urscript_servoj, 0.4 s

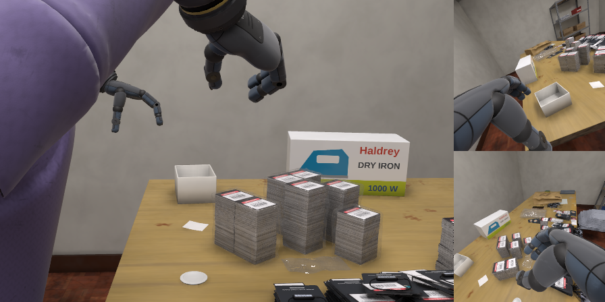R joints 111 124 -51 136 114 -73 76, 349 -410 289, 33 61 -72, 78 -61 -16, 33, tips 17 17 105, 26 66 106, 7 66 106. L joints 92 42 -63 107 78 -61 31, 588 87 159, -5 -34 -94, -79 58 -17, 83, tips 17 11 104, 26 -92 107, 7 -92 107. Torso joints 160. Camera -74 -767 326, 74 64 -21, 66 -75 1
servoj([1.9348, 2.1651, -0.8865, 2.3797, 1.9851, -1.2793, 1.3187]) # right
rq_move(154) # right
set_thumb([0.017, 0.017, 0.105]) # right
set_index([0.026, 0.066, 0.106]) # right
set_middle([0.007, 0.066, 0.106]) # right
servoj([1.6045, 0.7256, -1.0952, 1.8647, 1.3700, -1.0595, 0.5332]) # left
rq_move(0) # left
set_thumb([0.017, 0.011, 0.104]) # left
set_index([0.026, -0.092, 0.107]) # left
set_middle([0.007, -0.092, 0.107]) # left
set_torso([0.160])

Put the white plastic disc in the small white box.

servoj([2.0156, 2.1892, -1.0849, 2.4114, 2.0041, -1.1793, 0.9632]) # right
rq_move(134) # right
set_thumb([0.017, 0.013, 0.105]) # right
set_index([0.026, 0.068, 0.107]) # right
set_middle([0.007, 0.068, 0.107]) # right
servoj([1.6465, 0.9135, -1.0127, 1.9007, 1.5821, -1.1233, 0.3974]) # left
set_middle([0.007, -0.092, 0.106]) # left
